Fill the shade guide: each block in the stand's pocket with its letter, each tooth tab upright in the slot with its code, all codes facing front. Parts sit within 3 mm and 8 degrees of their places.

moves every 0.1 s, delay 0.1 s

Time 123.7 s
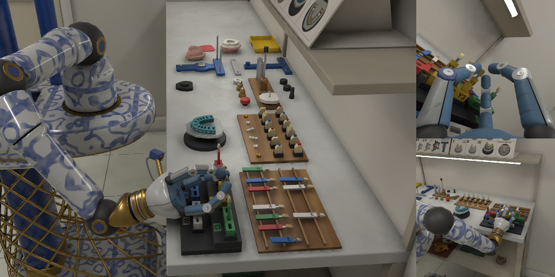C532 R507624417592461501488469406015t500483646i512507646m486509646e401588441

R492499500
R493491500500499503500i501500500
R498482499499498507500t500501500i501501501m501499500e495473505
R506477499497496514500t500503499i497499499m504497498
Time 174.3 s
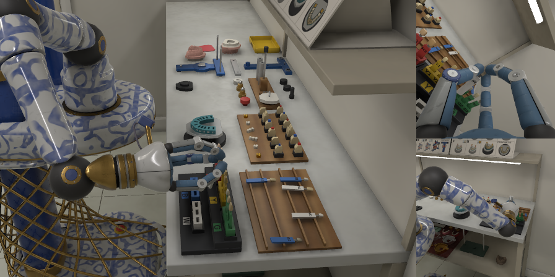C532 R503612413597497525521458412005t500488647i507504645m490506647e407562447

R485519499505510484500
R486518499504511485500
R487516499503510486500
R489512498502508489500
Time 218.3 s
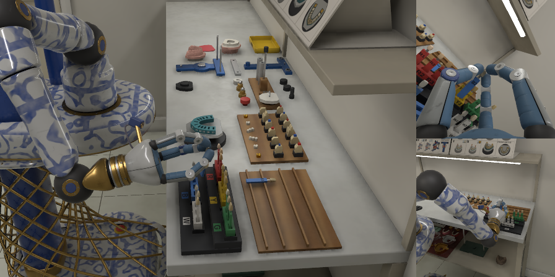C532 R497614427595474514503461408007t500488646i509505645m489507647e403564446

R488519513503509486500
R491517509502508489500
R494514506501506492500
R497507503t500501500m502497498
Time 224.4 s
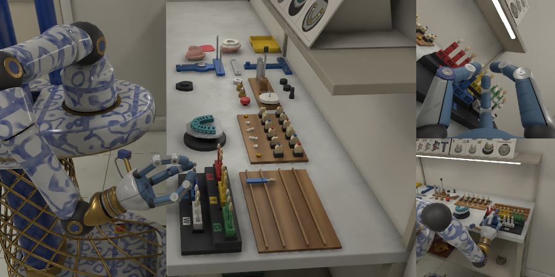C532 R489626430591459512495461408018t500483646i515508647m485509646e400576443

R521472510496496525500t500501500i499500500m501499500
R534475517494496530500t500501500i497499499m503498499
R543481520493497532500t500504498i494497497m506497497
R546491519493498534500t500500501i501500501m499500501
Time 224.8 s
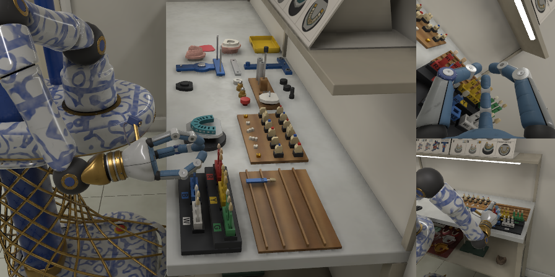C532 R501616436598497519515457411013t500485646i512507646m488507646e412545456

R545498515493500534500t500499501
R543507512493502534500i504502502
R541515510493504534500
R538525508493506534500
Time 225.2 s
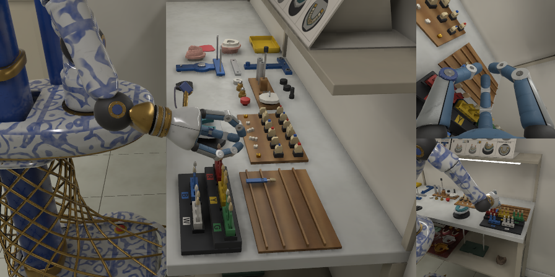C532 R519619442588545517536462415014t500485646i513507647m487507647e430529472

R535531506493508534500
R532532505494508531500
R528530504495507526500
R521526503496506520500
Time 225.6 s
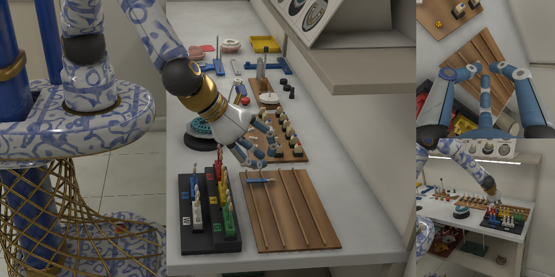C532 R533632444560580505543473414015t500485646i514508647m486507647e452529482

R514520502497505515500
R507511501498503509500
hold
hold
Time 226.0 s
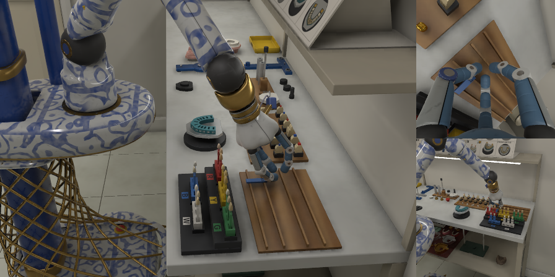C532 R538639445545589499542478412015t500485646i514508647m486507647e462532487

hold
hold
hold
R499503499500500503500
R500505499500501505500
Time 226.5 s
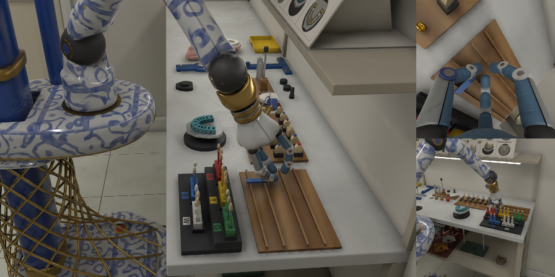C532 R538639445544590499542478412015t500485646i514508647m486507647e463532487

R500506499499501505500
R500507500499500504500
R500507500500500503500
R500507499
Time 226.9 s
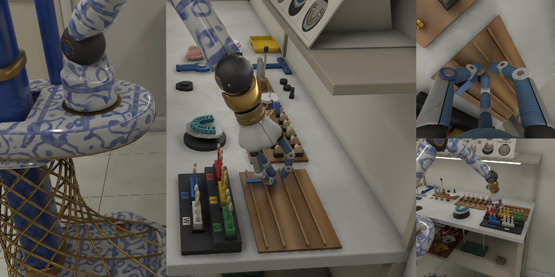C532 R538642445538592499543481412015t500485646i514508647m486507647e467534489

R500504500
hold
Rt500502500i497499500m503499500
R500502500t500501500i498499499m502499499
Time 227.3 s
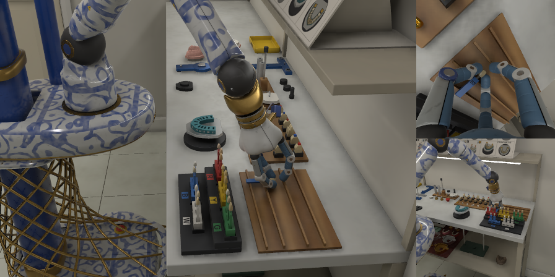C532 R537643444537593499543481412014t500485646i513508647m487507647e467535488

Rt500502499i496498498m504498498
hold
hold
Rt500501500
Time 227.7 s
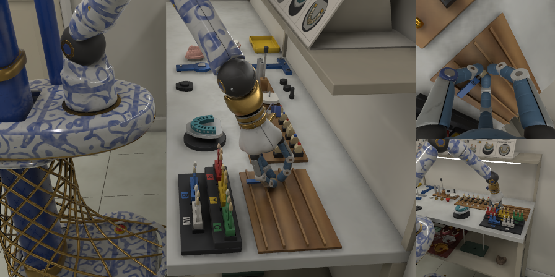C532 R537644445537593499543482412009t500487645i510506645m489507646e467535488

Rm502497499
R500500500
R499494499500499498500
R497487499500497497500
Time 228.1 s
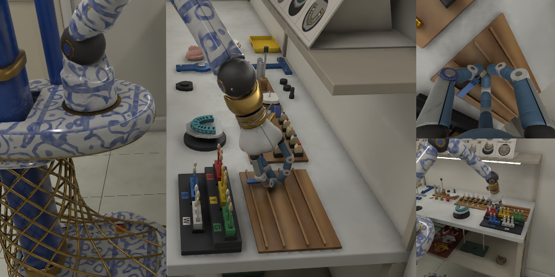C532 R537643444538592499543481412009t500486646i510506645m489507646e467534488

R493480497501495494500m501498499
R490477496503492490500
R486473494504490487500
R484470494504489485500
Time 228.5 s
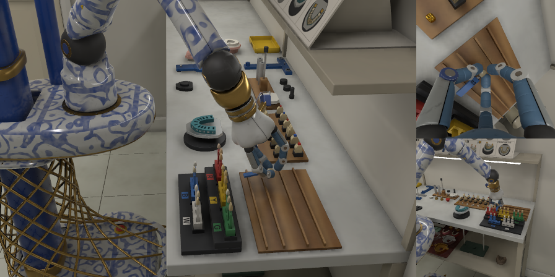C532 R534633443549587506550477416009t500486646i510506645m489507646e456530484

R484469494505489484500
R484469492506490483500
R484470491506491483500
R483472491507492483500
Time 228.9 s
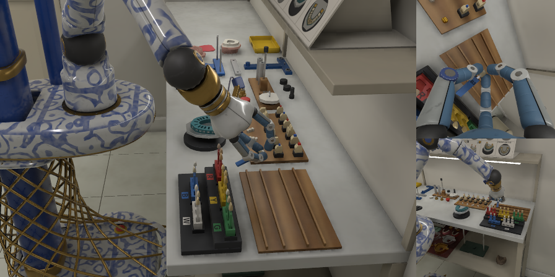C532 R527620440567572519555470422009t500486646i509506645m489507646e442527478

R482477491507493482500
R481480489508494481500
R480484488508495481500
R480488488508497481500
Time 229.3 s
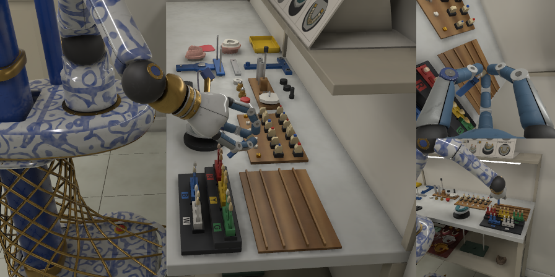C532 R520610437580551531553464423009t500486646i509506645m489507646e433530471

R479493488508499481500
R478496488508501481500
R477500488508503481500
R477504488507504481500
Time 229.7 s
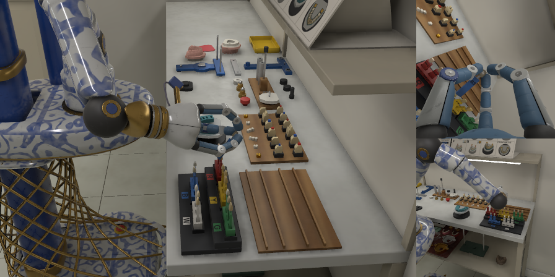C532 R511607431591524534541459418009t500486646i509506645m489507646e424537462

R477507490507505481500
R477509491507507482500
R477512492506508483500
R479514494505509483500
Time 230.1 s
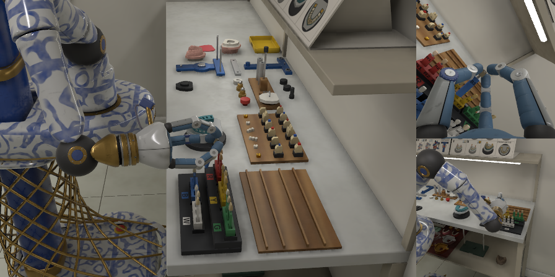C532 R501610427597496526522458412009t500486646i509506645m489507646e415548453

R482516496505510483500
R484518498504510484500
R487519500504510485500
R490518501503510486500
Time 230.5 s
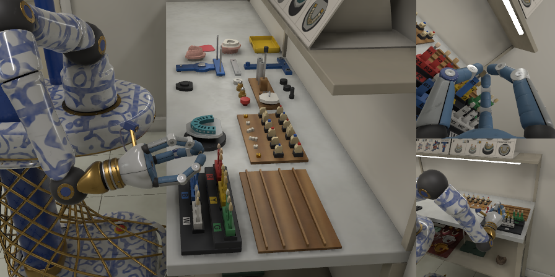C532 R494617425596472510499462408009t500486646i509506645m489507646e406563446

R494516502502509489500
R497513502501506492500
R499507501501503496500
hold
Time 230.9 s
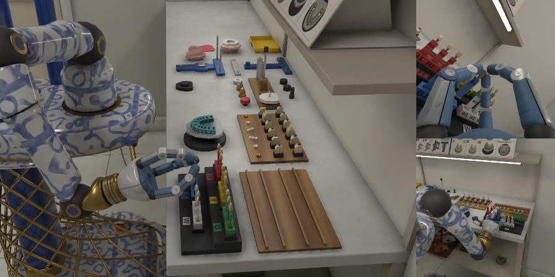C532 R492622425592460500485465408009t500486646i509506645m489507646e404574443

hold
hold
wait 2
R500501500500499500500
R500502500500497501500
